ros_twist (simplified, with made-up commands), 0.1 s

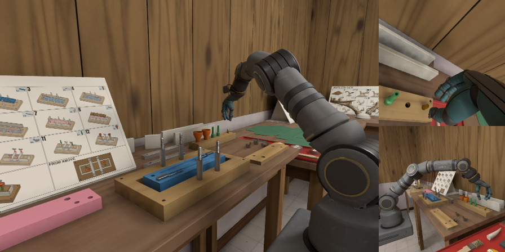R 545 -338 97, -1 0 -100, 87 -50 -1, 19, tips 12 24 104, 20 56 105, 5 55 105. Base. Camera 31 473 238, 67 -72 -18, -74 -68 -1

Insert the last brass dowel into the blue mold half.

twist: {linear: {x: 0.005, y: -0.017, z: -0.051}, angular: {x: 0.00, y: 0.00, z: 0.00}}
gripper: {position: 0.019}
thumb: {thumb_x: 0.000, thumb_y: 0.000, thumb_z: 0.000}
index: {index_x: 0.000, index_y: 0.000, index_z: 0.000}
middle: {middle_x: 0.000, middle_y: 0.000, middle_z: 0.000}
cmd_vel: {linear: {x: 0.000, y: 0.000}, angular: {z: 0.00}}
